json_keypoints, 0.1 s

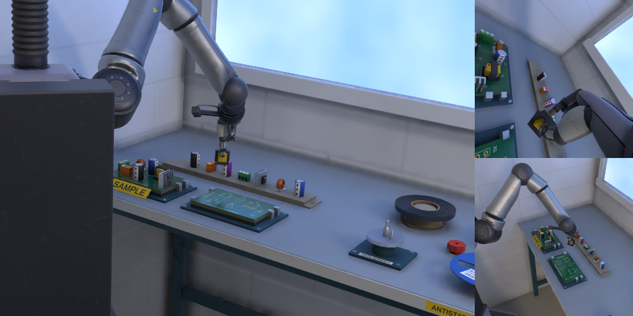R 319 -496 118, 1 0 -100, 95 -32 1, 12, tips 13 22 104, 13 56 105, 5 38 52, -9 36 47. Base. Camera -1438 174 715, 88 -36 -31, -36 -93 6
{"arm": {"points": [318.0, -495.3, 237.7, 304.0, -490.8, 117.5, 334.6, -501.0, 117.9], "thumb": [12.7, 21.9, 104.2], "index": [12.6, 55.6, 105.3], "middle": [5.5, 38.0, 52.3], "ring": [-8.7, 35.8, 46.7]}, "base": [0.0, 0.0, 0.000]}

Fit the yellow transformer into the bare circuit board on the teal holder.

{"arm": {"points": [245.1, -509.8, 230.4, 236.8, -504.1, 110.4, 252.8, -516.1, 110.4], "thumb": [13.8, 33.0, 101.5], "index": [14.6, 45.4, 102.6], "middle": [5.5, 38.0, 52.2], "ring": [-8.7, 35.9, 46.6]}, "base": [0.0, -0.1, 0.001]}
